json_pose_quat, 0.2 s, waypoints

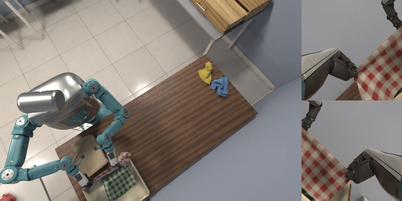R 600 -100 288, 44 4 -90, 89 9 44, 0, tips 15 33 124, 21 46 124, 8 47 125. L 599 101 288, 43 -3 -90, -90 8 -43, 0, tips 15 -37 125, 22 -48 125, 4 -48 124. Base. Camera 643 339 1487, -24 16 -96, 55 84 0
{"right": {"position": [0.600, -0.100, 0.288], "rotation": [0.152, 0.653, 0.723, 0.166], "gripper": 0.000, "thumb": [0.015, 0.033, 0.124], "index": [0.021, 0.046, 0.124], "middle": [0.008, 0.047, 0.125]}, "left": {"position": [0.599, 0.101, 0.288], "rotation": [0.150, -0.659, 0.719, -0.161], "gripper": 0.000, "thumb": [0.015, -0.037, 0.125], "index": [0.022, -0.048, 0.125], "middle": [0.004, -0.048, 0.124]}, "base": [0.000, 0.000, 0.000]}

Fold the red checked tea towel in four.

{"right": {"position": [0.599, -0.098, 0.289], "rotation": [0.153, 0.653, 0.723, 0.165], "thumb": [0.018, 0.057, 0.114], "index": [0.019, 0.031, 0.116], "middle": [0.005, 0.039, 0.120]}, "left": {"position": [0.598, 0.104, 0.288], "rotation": [0.149, -0.660, 0.719, -0.162], "thumb": [0.018, -0.065, 0.112], "index": [0.019, -0.031, 0.116], "middle": [0.005, -0.041, 0.120]}, "base": [0.001, -0.001, 0.000]}
